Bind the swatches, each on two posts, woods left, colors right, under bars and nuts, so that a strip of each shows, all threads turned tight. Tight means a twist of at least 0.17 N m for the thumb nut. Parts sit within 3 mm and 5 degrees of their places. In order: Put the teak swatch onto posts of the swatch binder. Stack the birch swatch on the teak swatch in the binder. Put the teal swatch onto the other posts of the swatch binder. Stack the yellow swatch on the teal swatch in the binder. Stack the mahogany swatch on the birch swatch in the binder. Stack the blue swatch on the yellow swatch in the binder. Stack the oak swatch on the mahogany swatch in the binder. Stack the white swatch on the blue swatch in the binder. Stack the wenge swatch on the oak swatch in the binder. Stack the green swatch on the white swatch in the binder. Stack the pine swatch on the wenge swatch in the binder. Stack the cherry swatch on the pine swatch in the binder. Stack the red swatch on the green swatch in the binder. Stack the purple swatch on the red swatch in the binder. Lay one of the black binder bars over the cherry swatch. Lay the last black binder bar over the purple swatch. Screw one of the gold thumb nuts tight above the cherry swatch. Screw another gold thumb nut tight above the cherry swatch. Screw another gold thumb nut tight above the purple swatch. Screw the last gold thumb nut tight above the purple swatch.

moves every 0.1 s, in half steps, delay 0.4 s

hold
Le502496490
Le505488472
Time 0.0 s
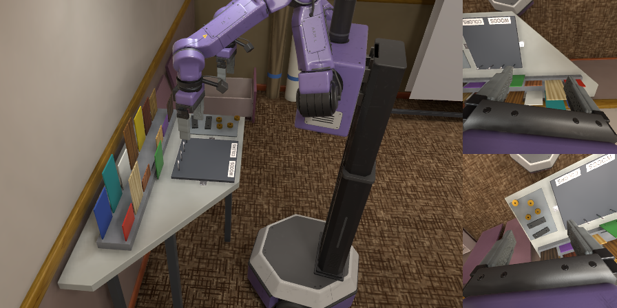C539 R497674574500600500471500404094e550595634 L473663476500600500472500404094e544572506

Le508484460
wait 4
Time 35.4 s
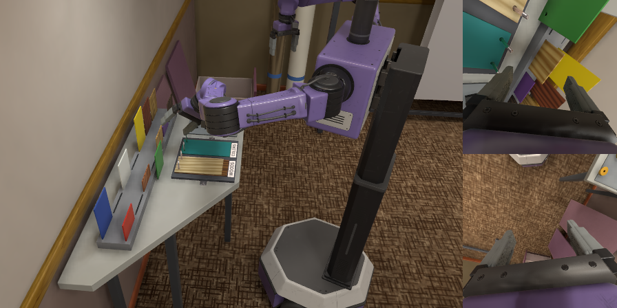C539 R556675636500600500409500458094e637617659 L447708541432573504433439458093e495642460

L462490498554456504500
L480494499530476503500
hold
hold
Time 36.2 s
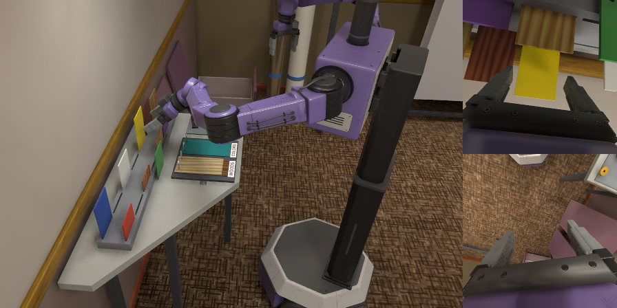C539 R556675636500600500409500458094e637618659 L428703540423563505493499400093e496647460

L476520503
L466528502502500498500
L462530502
L466526502
L474522503
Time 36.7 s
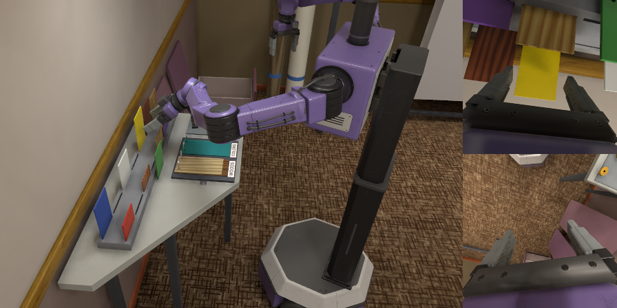C539 R556675636500600500409500458094e637618659 L427703540423563505493499400093e496648461

L484514501
L490508502500500500489
hold
L498502500
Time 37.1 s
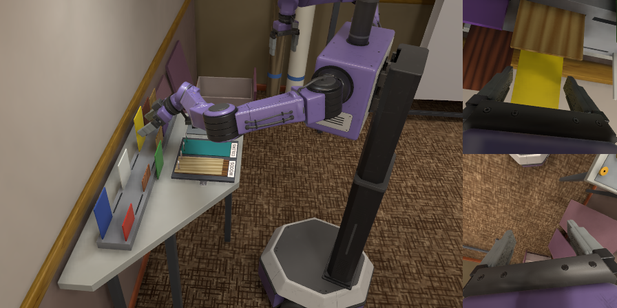C539 R556675636500600500409500458094e637618659 L421708541423564506493500400093e495649464

hold
L500500500500500500492
L500488500
L500472500
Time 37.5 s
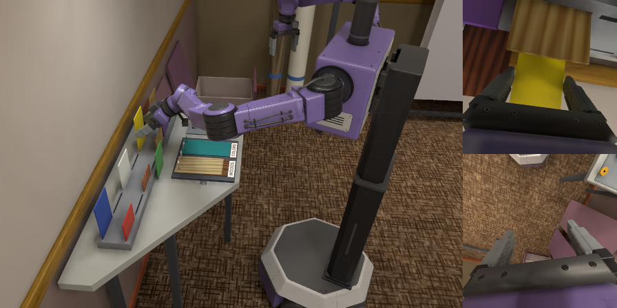C539 R556674636500600500409500458094e637618659 L419710541423564506493500400088e495650465

L498446500
L502426500496504502500e501480486
L510412500476522505500
L524410503450544508500
L542416506421566510500
L560426511401582512500
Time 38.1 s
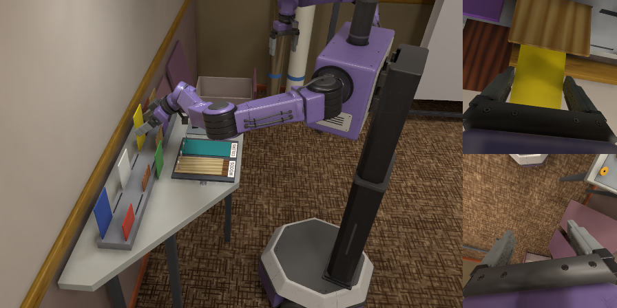C539 R556675636500600500409500458094e637618659 L419706541423564506493500400088e495648465

L578446512391590513500e505458482
L592466512387594511500e505466488
L606498511388594507500e505474488
L616522511386594505500e502476498
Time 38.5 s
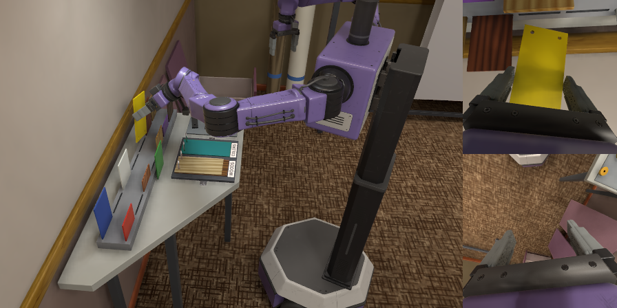C539 R556675636500600500409500458094e637618659 L422692542422563507473477406088e495642461

L624552508386596501500e498486508
L628574504388596497500e495492516
L628592500390598493500e493498522
L624606494392600491500e493504532
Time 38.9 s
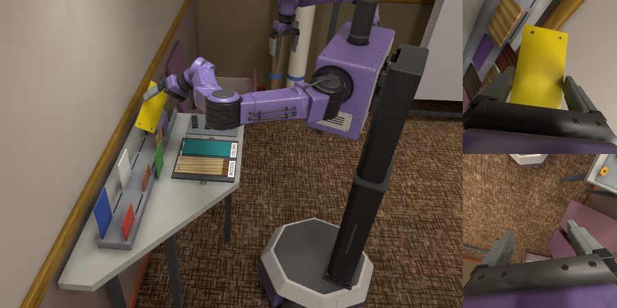C539 R556675636500600500409500458094e637618659 L436684544423563509439430462088e496635458

Re500498498 L615606491394604489500e492508534
L603602491400604490500e490508538
L587590490412596488500e490506534
Re498498500 L570576491428584491500e495508532
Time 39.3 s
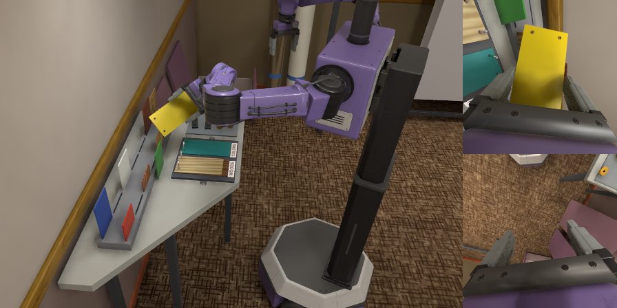C539 R556675636500600500409500458094e637617659 L457695545428569508441433545088e495633460

L542548494454556494500
hold
L506504500
L502500500
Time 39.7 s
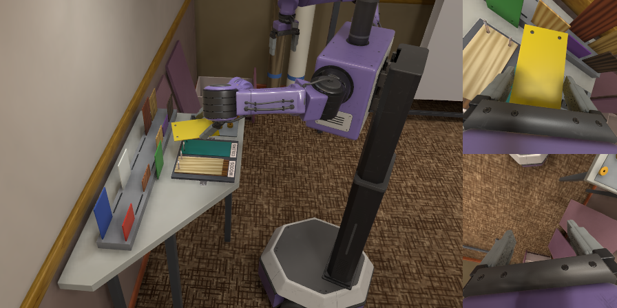C539 R556674636500600500409500458094e637617658 L475712544437577505483480596088e494634466

hold
hold
L500502500
L500504498
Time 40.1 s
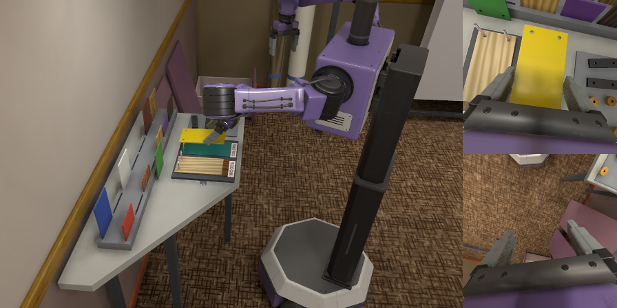C539 R556675636500600500409500458094e637617658 L480718543440580504507500600088e493635469

L500508498500500502500
L500512498
L500522500
L500530500
L500540500
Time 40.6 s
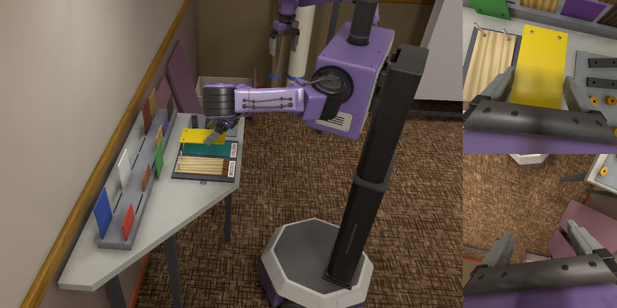C539 R556675636500600500409500458094e637617658 L481718543441580504507500600088e493635469

L500544500e499528512
L500544500
L500538500
hold
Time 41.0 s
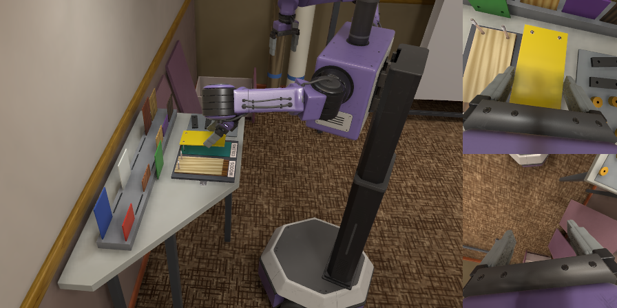C539 R556675636500600500409500458094e637617658 L481721543440580504507500600088e493637470

hold
L500502500
hold
hold
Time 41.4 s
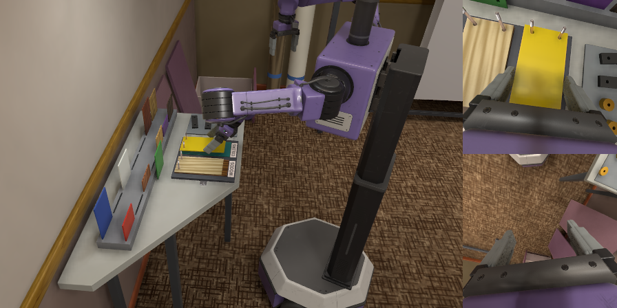C539 R556675636500600500409500458094e637617658 L481729543440580504507500600088e493641472

L500500500500500500510
L500500500500500500505
hold
hold
L502494500
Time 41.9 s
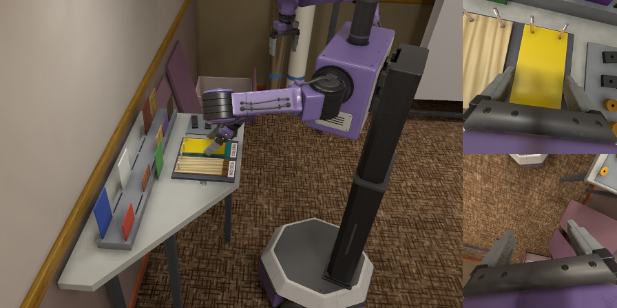C539 R556675636500600500409500458094e637617658 L481730543440580504507500600088e493641472

L500482498
L496468502508490500500
L486460505520472499500
L473456513536450498500e503498488
L459456518552428498500e501500488
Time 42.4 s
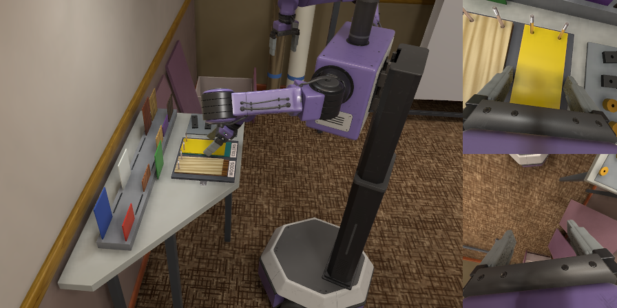C539 R556675636500600500409500458094e637617658 L481730543440580504507500600093e493641472

Re500502500 L445456524568408499500e500508494
L435460527578396502500e500510502
L424460533586388502500e500514508
L418464534590386504500e499518518
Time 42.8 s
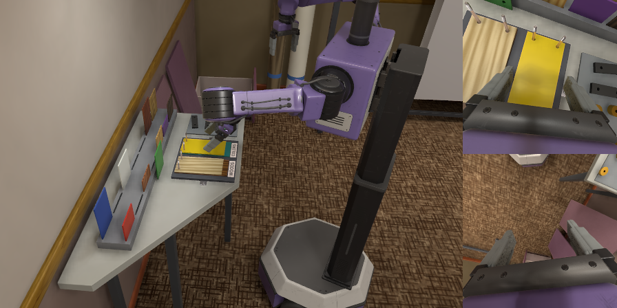C539 R556674636500600500409500458094e637617658 L479724543440580504494491599093e493639471

L412466538594386504500e499520518
L406468538596388506500e499520522
L404474536598390508500e499520524
L402476534600392510500e501526524
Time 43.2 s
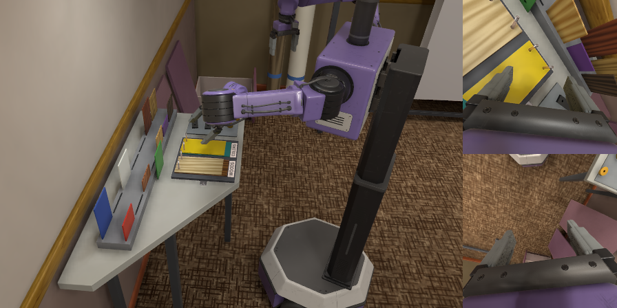C539 R556674636500600500409500458094e637617658 L469717548437578502445454569093e493641470

L406480534602398511500e501526528
L410482532602402513500e503530526
L420486532600410512500e503530528
L431488531594420510500e505532526
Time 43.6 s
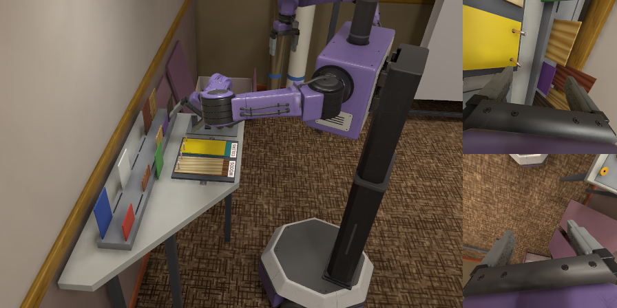C539 R556675636500600500409500458094e637617658 L453712554434575501426434490093e493644474

L444490534584434510500
L461494532570448507500
L477498529550466506500
L489498520528482503500
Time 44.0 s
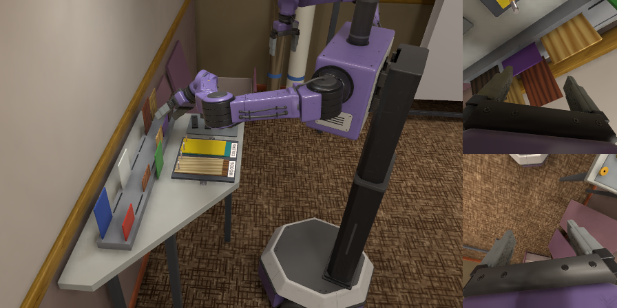C539 R556675636500600500409500458094e637617658 L438709559428569501457457420093e493649479

hold
L500498502
hold
hold
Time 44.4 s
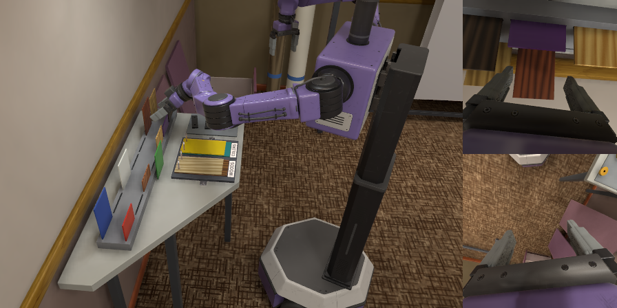C539 R556675636500600500409500458094e637617658 L430708564424564504490495401093e494653483

L488510501
L476520505
L466528506
L464530506
L468528503
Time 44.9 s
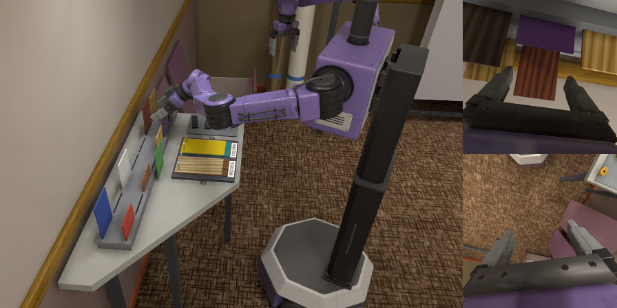C539 R556675636500600500409500458094e637617658 L429708566423564505493500400093e494653484

L474522503
L484514501
L490508502500502500489
hold
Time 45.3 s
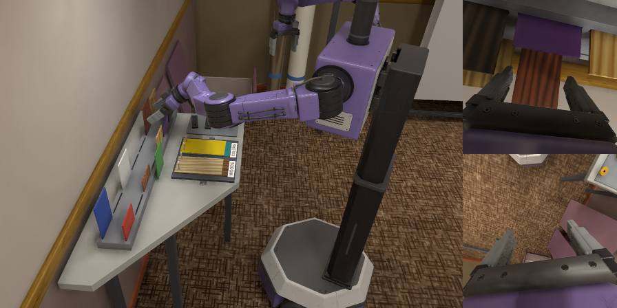C539 R556675636500600500409500458094e637617658 L424711566423564505493500400093e494654487

hold
hold
L498498498500500500492
L498488498e498500496
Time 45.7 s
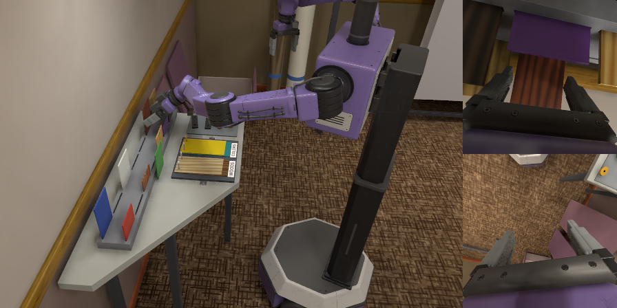C539 R556675636500600500409500458094e637617658 L421715567423564505493500400088e495655490

L498472498e496496494
L498446500e495486488
L500426500496504502500
L508412492476520503500
L517408481450542504500
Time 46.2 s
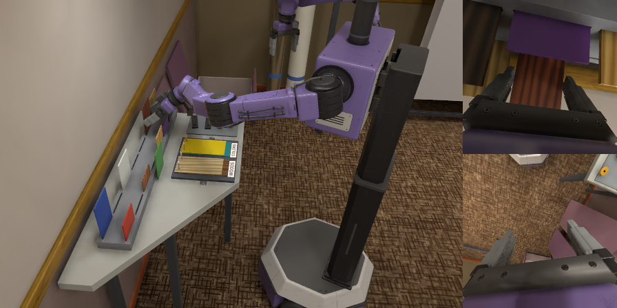C539 R556675636500600500409500458094e637617658 L421714567423564506493500400088e495655490

L532412465422564506500e490442446
L542420450402580506500e493440436
L559440437392590505500e498442422
L573458425388594501500e506448416
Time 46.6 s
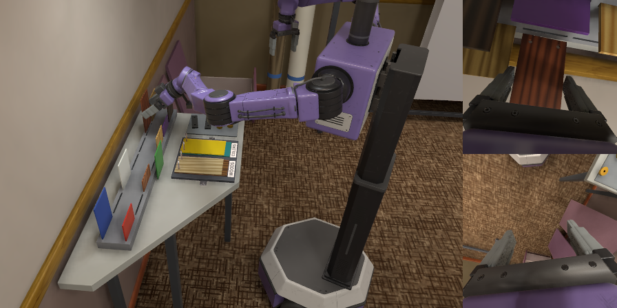C539 R556675636500600500409500458094e637617658 L421704566423564506490497401088e494651487

L588486414386596497500e512460406
Re500492500 L598510406388598495500e518470405
Re498500500 L607540399390600493500e526484401
L613564393392604491500e533496399
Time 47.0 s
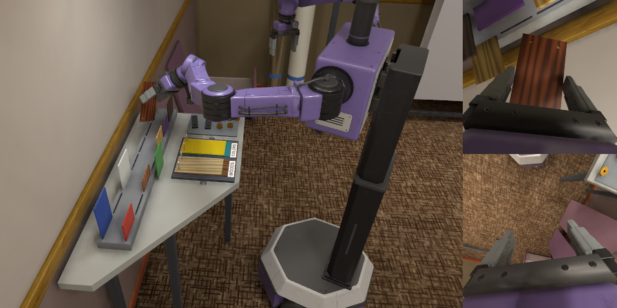C539 R556675636500600500409500458094e637618658 L427690559424564506453451427088e492641477

L615586391394606489500e536510404
L615598391398608489500
L607602399402610490500
L596602406406612492500
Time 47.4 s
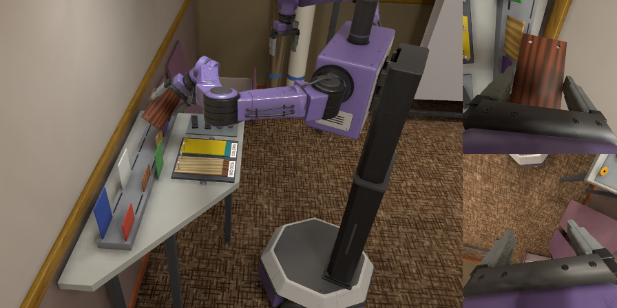C539 R556675636500600500409500458094e637617658 L443690545428569506431428503088e495635460

L578588423416604492500
L561570441430588495500
L538544464454558496500
hold
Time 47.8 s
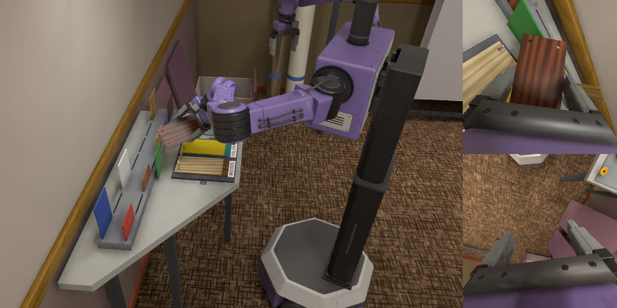C539 R556674636500600500409500458094e637617658 L462705527436576505454457578088e502637445

hold
hold
hold
L498500500500500502500
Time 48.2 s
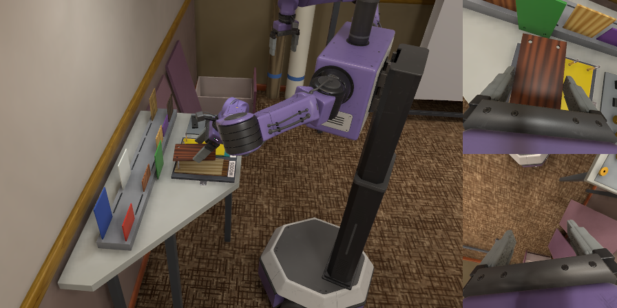C539 R556675636500600500409500458094e637617658 L473717516441581504503497600088e507639437

L498504500
L500508500502500502500
L500514500502500502500
L500520500e500514502
L500528500
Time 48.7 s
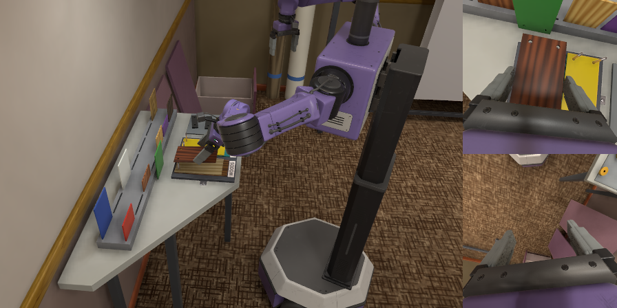C539 R556675636500600500409500458094e637617658 L474718516442581504507500600088e507639437

L500534500
L500540500
L502540500
L500534500
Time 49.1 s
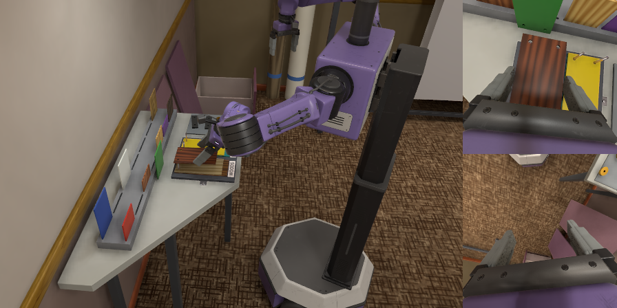C539 R556675636500600500409500458094e637617658 L474720515441580505507500600088e507640437

L502522500
hold
hold
hold
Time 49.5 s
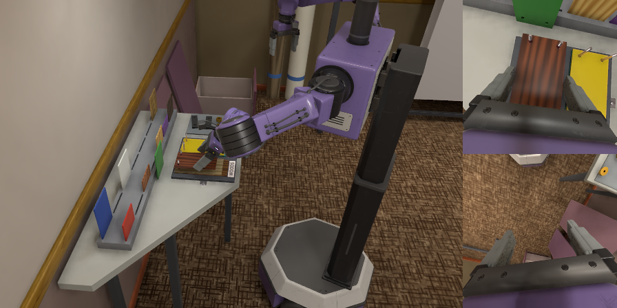C539 R556675636500600500409500458094e637617658 L474726515441580504507500600088e505642439

L500500500500500500510
hold
L500498500
L500488500
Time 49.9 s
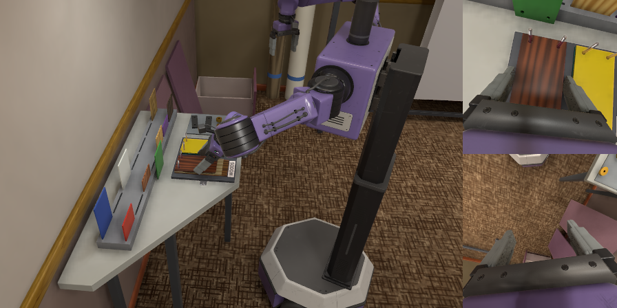C539 R556675636500600500409500458094e637617658 L474729515441580505507499600088e505643440

L498476498502498500500
L489466485512486501500
L477462469524468501500
L464462446542446502500
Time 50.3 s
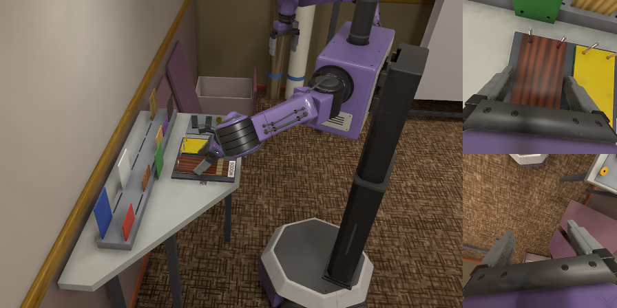C539 R556675636500600500409500458094e637617658 L474729516441580505507499600094e505643440

L451462428556428503500
L436464409570412501500
L427466395580402502500
L417468380590394502500
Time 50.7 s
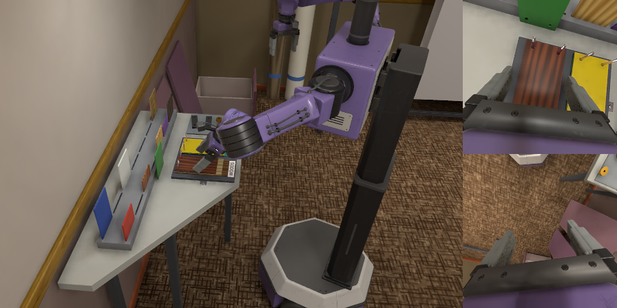C539 R556675636500600500409500458094e637617658 L472725514440580505500494600094e507642436

L412470372594392504500
L408472366598392504500
L406474362598394504500
L404476360602396503500
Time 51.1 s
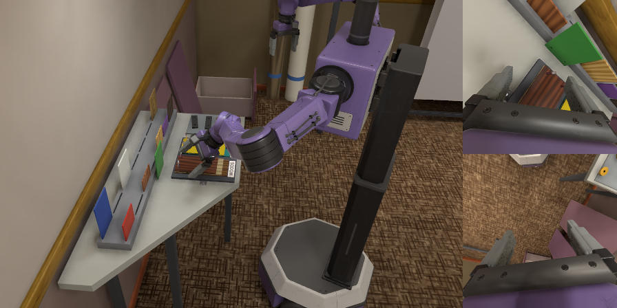C539 R556675636500600500409500458094e637617658 L463718500437577505457459581094e520641424

L406478362602398503500
L410480368604400503500
L413480376604402503500
L421482386600408503500
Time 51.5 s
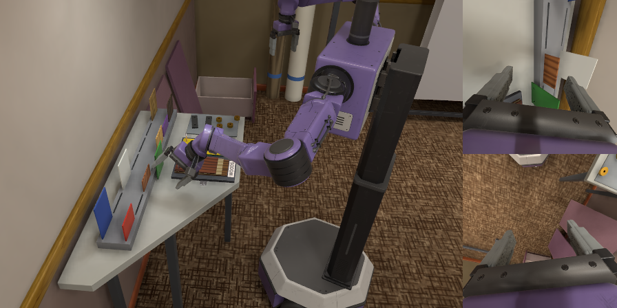C539 R556675636500600500409500458094e637617658 L448714478432573506428431509094e535642415

L430484399592418502500
L444488417578432502500
L457490436562446501500
L474494461540466502500
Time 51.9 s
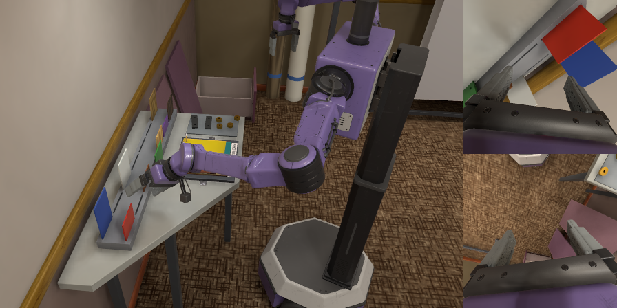C539 R556675636500600500409500458094e637617658 L432710455427568506447450432094e541644412

L487496481
hold
hold
L500500500
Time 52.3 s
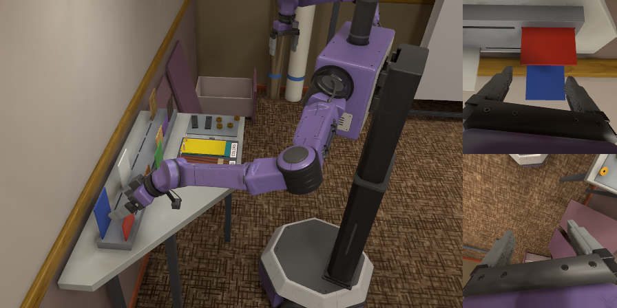C539 R556674636500600500409500458094e637617658 L422708440424564506485492401094e540645413

hold
L494506502500500500500
L482514503
L470522507
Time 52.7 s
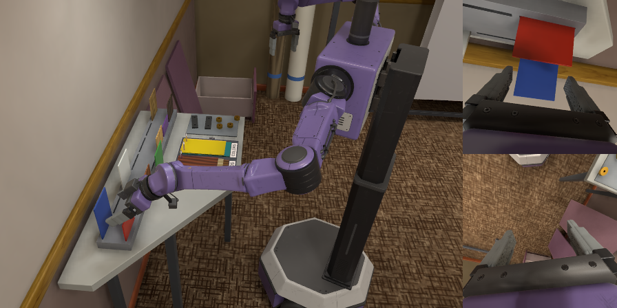C539 R556675636500600500409500458094e637617658 L420708438423563506493500400094e539645413

L462528506
L462528506
L468524505
L478518503
L488510501
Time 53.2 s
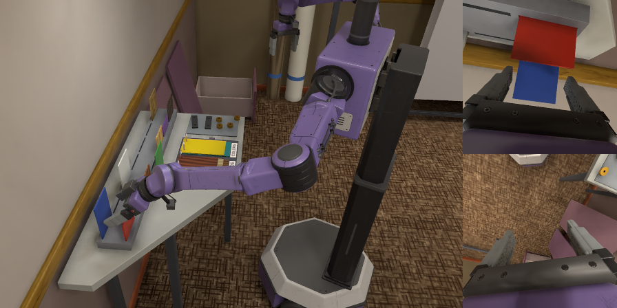C539 R556674636500600500409500458094e637617658 L418709438423563506493500400094e536644414

L494504500500500500488
hold
hold
hold
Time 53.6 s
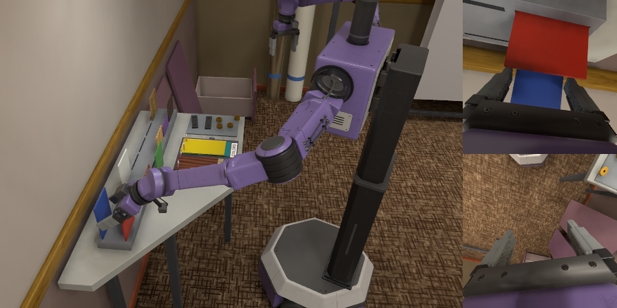C539 R556675636500600500409500458094e637617658 L412714439423563506493500400094e528642418

L500494500500500500492
L500480500
L500458500
L500436500
L508424508494504502500
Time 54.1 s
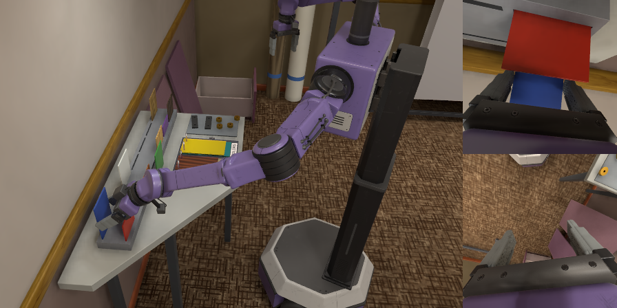C539 R556675636500600500409500458094e637617658 L411714439423563506493500400088e527642419

L519424527484512501500
L536434552470524501500
L553448576454536500500
L568464599440548501500e527502487
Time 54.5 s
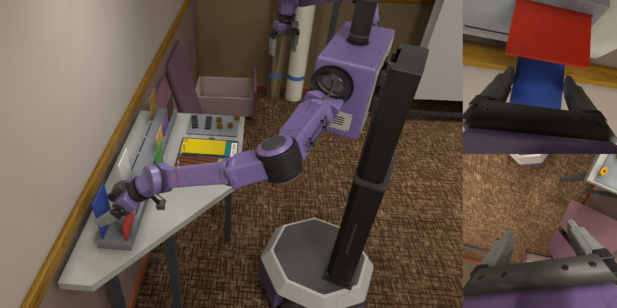C539 R556675636500600500409500458094e637617658 L411709439423563506493500400088e529642418

L581476618428560501500
L592490632416570500500
L600502645408578500500
L603512653402586500500
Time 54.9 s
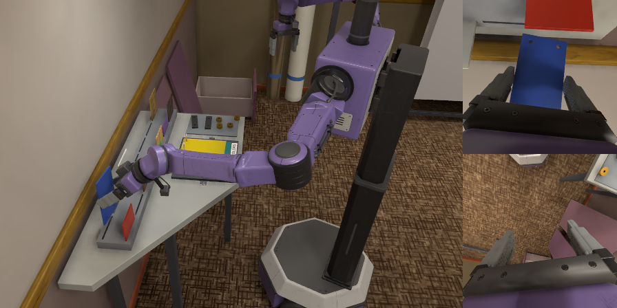C539 R556675636500600500409500458094e637617658 L416698446423564505482486403088e535644415

L605522659398592499500
L605530661396596497500
L603536661394600497500
L599540661396602495500
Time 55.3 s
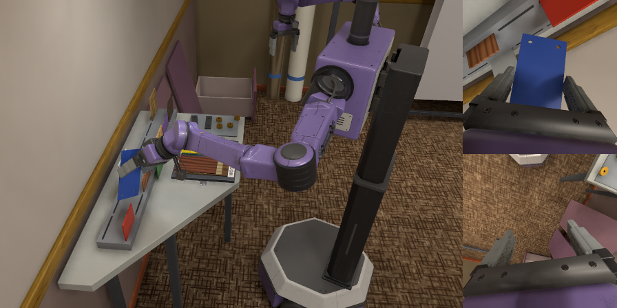C539 R556675636500600500409500458094e637617658 L430695466425566504450447432088e537644414

L597546661398602495500e377474605
L593548656404602494500e380478629
L587552652410600492500
L578552642418594492500
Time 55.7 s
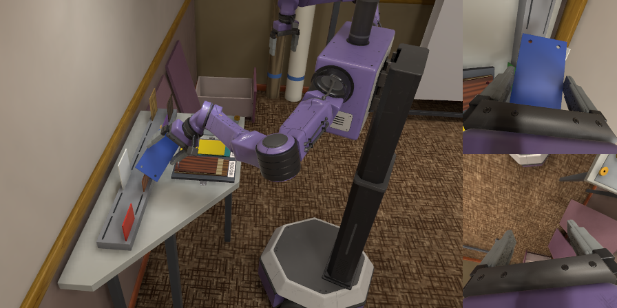C539 R556674636500600500409500458094e637617658 L447699493428569504431428506088e526640420

L570554629428588491500
L559550611440576491500e450494636
L548542588452562490500e469500611
L533532562468544493500e483508575
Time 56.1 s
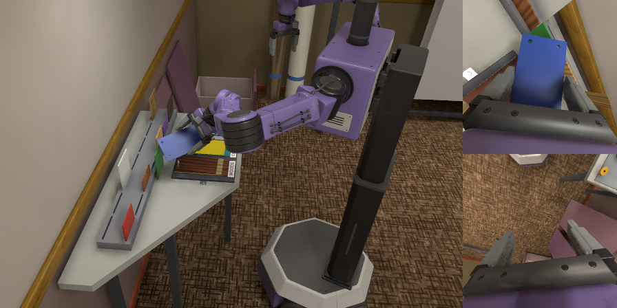C539 R556674636500600500409500458094e637617658 L463707519433574504455456578088e505636439

L519516533482524495500
L507506512494510498500
hold
hold
